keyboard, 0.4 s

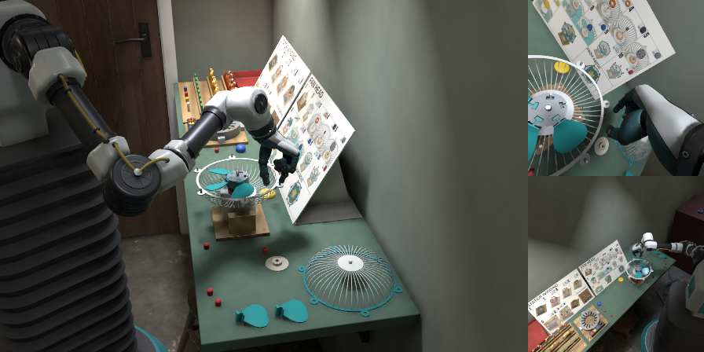R 21 673 1154, -11 98 -15, 83 17 53, 15, tips 15 25 124, 15 69 125, 7 42 71, -10 40 64, -21 40 57. Base. Camera 848, 0 50 87, 100 1 0

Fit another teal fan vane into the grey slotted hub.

> d18 f29 s54 k2 q15 j5 middle 0 1 2 ring 0 0 1 little -1 0 1
